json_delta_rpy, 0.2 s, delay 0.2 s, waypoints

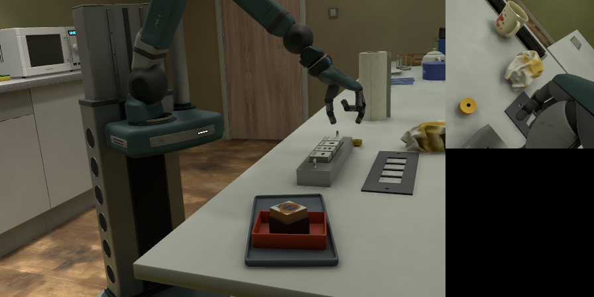R 473 339 89, 1 -2 -100, 77 64 0, 29, tips 15 16 124, 15 77 125, 6 43 74. Base. Camera 1216 -565 318, -80 55 -24, 58 81 -8

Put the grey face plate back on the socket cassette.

{"arm": {"position": {"x": 91.3, "y": -49.9, "z": -0.3}, "rotation": {"roll": -1.6, "pitch": -1.5, "yaw": -6.7}, "thumb": {"thumb_x": 0.1, "thumb_y": 0.1, "thumb_z": 0.0}, "index": {"index_x": 0.0, "index_y": -0.1, "index_z": 0.0}, "middle": {"middle_x": 0.0, "middle_y": 0.0, "middle_z": 0.1}}}
